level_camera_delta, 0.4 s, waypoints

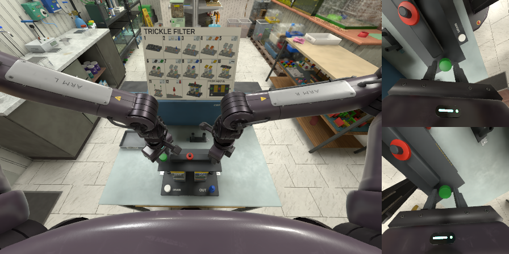R 112 509 230, 0 100 0, 58 0 81, 40. L -120 509 233, 0 100 0, -58 0 -81, 40. Base. Head 0 52. Camera 724, 0 79 61, 100 0 0

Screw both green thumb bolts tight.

R499484500500482500500 L500483501500482500500 B500500500 E499500
